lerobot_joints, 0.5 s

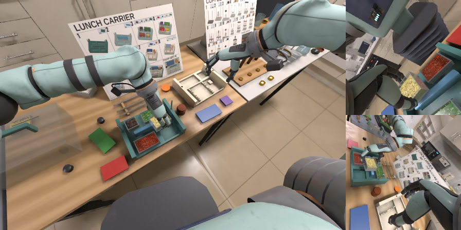R joints 121 106 -106 125 125 -52 1, 451 -281 212, 0 0 -100, 67 74 0, 56, tips 12 5 105, 18 73 106, 3 73 105. L joints 93 30 -74 92 143 -87 -61, 397 -65 102, 9 -14 -99, 93 37 3, 47, tips 13 -8 105, 18 -68 105, 4 -68 105. Torso joints 170. Base. Camera 181 -24 507, 47 -19 -86, -28 -96 6
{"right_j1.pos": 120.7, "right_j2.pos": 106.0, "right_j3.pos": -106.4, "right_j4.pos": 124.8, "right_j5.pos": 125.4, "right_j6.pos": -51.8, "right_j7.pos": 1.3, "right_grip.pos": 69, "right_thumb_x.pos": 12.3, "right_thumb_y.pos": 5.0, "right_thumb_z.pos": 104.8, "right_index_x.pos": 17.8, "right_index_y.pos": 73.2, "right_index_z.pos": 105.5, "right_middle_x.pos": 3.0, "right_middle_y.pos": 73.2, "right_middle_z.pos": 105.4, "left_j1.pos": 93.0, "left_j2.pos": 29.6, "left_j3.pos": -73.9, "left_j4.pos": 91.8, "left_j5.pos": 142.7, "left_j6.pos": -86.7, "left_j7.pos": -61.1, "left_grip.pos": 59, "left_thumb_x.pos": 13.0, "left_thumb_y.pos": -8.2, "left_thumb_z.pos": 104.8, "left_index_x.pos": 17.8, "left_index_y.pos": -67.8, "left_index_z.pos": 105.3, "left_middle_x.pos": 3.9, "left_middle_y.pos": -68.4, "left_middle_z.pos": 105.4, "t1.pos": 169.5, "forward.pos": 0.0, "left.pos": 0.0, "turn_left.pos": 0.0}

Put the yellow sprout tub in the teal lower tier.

{"right_j1.pos": 120.8, "right_j2.pos": 106.0, "right_j3.pos": -106.3, "right_j4.pos": 124.9, "right_j5.pos": 125.4, "right_j6.pos": -51.8, "right_j7.pos": 1.5, "right_grip.pos": 69, "right_thumb_x.pos": 12.2, "right_thumb_y.pos": 5.2, "right_thumb_z.pos": 104.7, "right_index_x.pos": 17.0, "right_index_y.pos": 73.4, "right_index_z.pos": 105.5, "right_middle_x.pos": 3.1, "right_middle_y.pos": 73.3, "right_middle_z.pos": 105.4, "left_j1.pos": 91.2, "left_j2.pos": 21.9, "left_j3.pos": -75.7, "left_j4.pos": 87.4, "left_j5.pos": 139.7, "left_j6.pos": -87.0, "left_j7.pos": -64.9, "left_grip.pos": 40, "left_thumb_x.pos": 13.9, "left_thumb_y.pos": -23.1, "left_thumb_z.pos": 103.7, "left_index_x.pos": 17.5, "left_index_y.pos": -58.3, "left_index_z.pos": 104.3, "left_middle_x.pos": 3.9, "left_middle_y.pos": -63.1, "left_middle_z.pos": 104.6, "t1.pos": 169.2, "forward.pos": 0.1, "left.pos": 0.1, "turn_left.pos": 0.0}
